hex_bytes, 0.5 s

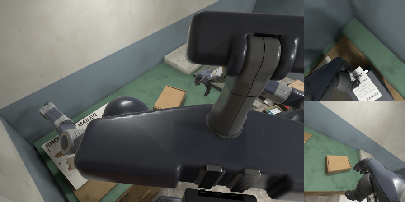R 246 652 679, -2 100 6, -37 -7 93, 66, tips 15 7 124, 21 87 126, 4 88 125, -12 88 121, -28 89 109. L -470 914 609, 52 74 42, 57 -67 47, 4, tips 15 -34 125, 15 -62 126, 6 -43 74, -10 -40 66, -21 -39 59. Base. Camera 1840, -1 74 67, 100 1 0

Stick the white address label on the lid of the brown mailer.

8008008008008008005168008008008008008008008008008008008008008008008098137AD800800800FFC8057AC7E980A8757E98017FD7EB8007F17E07FD8007EF800800800
